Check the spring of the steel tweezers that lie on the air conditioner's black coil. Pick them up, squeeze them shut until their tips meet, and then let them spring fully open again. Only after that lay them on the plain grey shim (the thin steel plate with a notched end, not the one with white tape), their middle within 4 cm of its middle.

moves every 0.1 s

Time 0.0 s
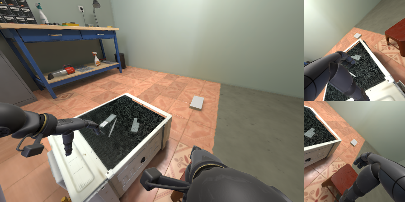C533 R526572277500600500551500586083t517489604i526592607m507592607e540546186 L439581306500600501449501414083t517511604i526408607m507408607e377512236

R500499499 L500498499
R500501499e510503505 L500500499
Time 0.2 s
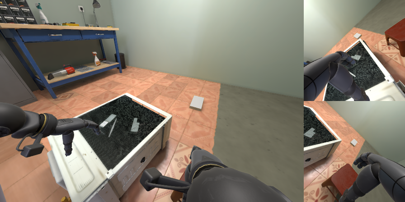C533 R526572277500600500551500586083t517489604i526592607m507592607e540546186 L439581306500600500449500414083t517511604i526408607m507408607e377512236

R500505499e515507507 L500505499e503507499
R501510499e510511505 L500510499e505512498
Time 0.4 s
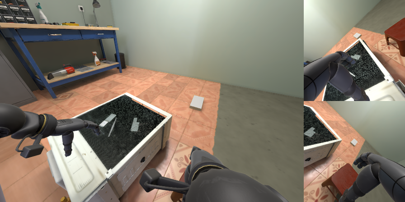C533 R526573276500600500551500586083t517489604i526592607m507592607e543546187 L439582306500600500449500414083t517511604i526408607m507408607e378512235

R500513499e503515502 L500513500e505514498
R500514499e501517502 L500514499e505515499
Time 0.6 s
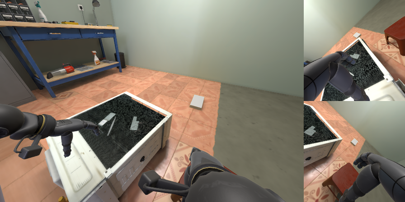C534 R524571277500600500551500586083t517489604i526592607m507592607e541545188 L437580308500600500448500415083t517511604i526408607m507408607e376510237

R500513500e501516502 L500512499e504513499
R501511500e501513502 L500510499e504512499
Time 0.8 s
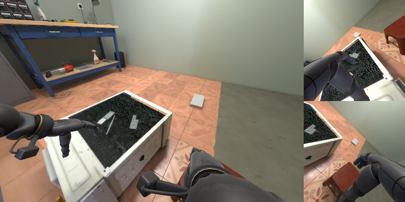C534 R526572277500600500552500586083t517489604i526592607m507592607e543545188 L439581307500600500448500415083t517511604i526408607m507408607e379509236

R501506499e501509501 L501507500e504509499
Le503506499
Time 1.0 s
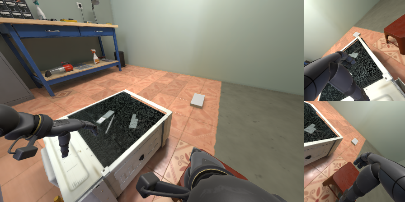C533 R523570274500600500553500585083t517489604i526592607m507592607e539544185 L437579306500600500447500416083t517511604i526408607m507408607e376508235

hold
hold
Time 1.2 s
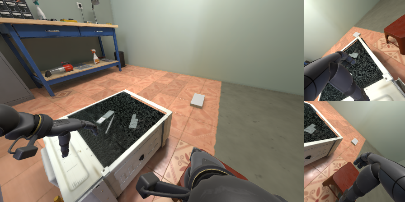C533 R523570274500600500553500585083t517489604i526592607m507592607e539544185 L437579306500600500446501416083t517511604i526408607m507408607e376508234

hold
hold
L499499501500498500500t500496501i500505500m500505500
